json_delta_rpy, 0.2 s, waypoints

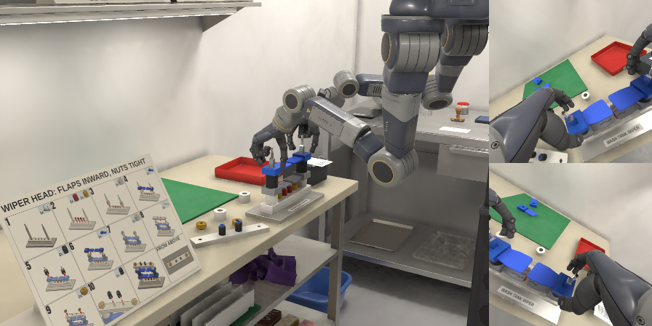R 519 -145 1048, -1 19 -98, 100 0 -1, 54, tips 15 12 124, 23 81 126, 6 81 125, -10 41 66, -21 39 60. L 520 37 1046, 0 -19 -98, -100 0 0, 54, tips 15 -12 125, 24 -81 125, 6 -81 126, -10 -40 66, -21 -39 60. Base. Camera -316 1422 1509, 54 -80 -28, -83 -56 0

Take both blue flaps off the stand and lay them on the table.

{"right": {"position": {"x": -0.9, "y": -1.4, "z": -20.2}, "rotation": {"roll": 0.0, "pitch": -0.1, "yaw": -0.1}, "thumb": {"thumb_x": 0.1, "thumb_y": 0.1, "thumb_z": 0.0}, "ring": {"ring_x": 0.0, "ring_y": 0.0, "ring_z": -0.2}, "little": {"little_x": 0.6, "little_y": 0.1, "little_z": -0.6}}, "left": {"position": {"x": -0.4, "y": -0.4, "z": -18.1}, "rotation": {"roll": 0.0, "pitch": -0.1, "yaw": 0.0}, "thumb": {"thumb_x": 0.1, "thumb_y": 0.5, "thumb_z": 0.0}, "index": {"index_x": -0.1, "index_y": 0.5, "index_z": 0.2}, "ring": {"ring_x": -0.1, "ring_y": 0.0, "ring_z": 0.0}, "little": {"little_x": 0.2, "little_y": 0.0, "little_z": 0.1}}, "base": {"forward": -0.1, "left": 0.0, "turn_left": 0.0}}
